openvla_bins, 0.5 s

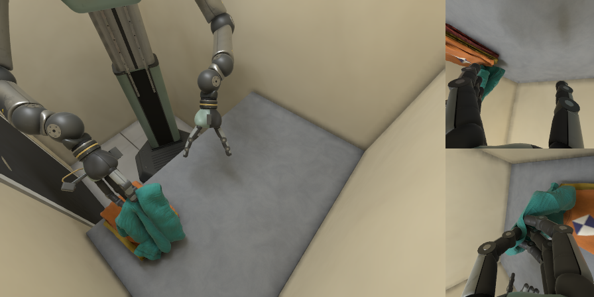R -245 130 568, 59 78 22, -62 27 74, 0, tips 0 -5 144, 23 15 144, 0 12 151, -23 1 144. L -54 10 743, -4 97 23, 99 1 12, 126, tips 0 76 145, 23 -74 147, 0 -74 147, -23 -74 147. Base. Camera 785, -2 -57 -82

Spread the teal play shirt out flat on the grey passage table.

110 129 150 133 132 129 0 128 128 128 128 128 128 128 128 128 128 128 128 128 128 128 128 128 128 255 128 128 128 128 128 128 128 128 128 128 128 128 128 128 128
